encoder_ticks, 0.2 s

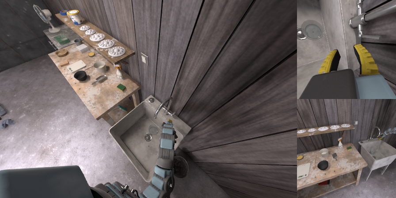R joints -34 -3 22 30 39 -24 -65, 519 245 973, 40 40 -82, 73 41 55, 42. Torso joints 491. Base. Camera 248 63 1826, 22 48 -85, 91 -41 0
1659,2018,2299,2395,2486,1778,1309,42,491,0,0,2048

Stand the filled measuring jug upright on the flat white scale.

1670,2003,2278,2392,2463,1798,1340,41,491,0,0,2048
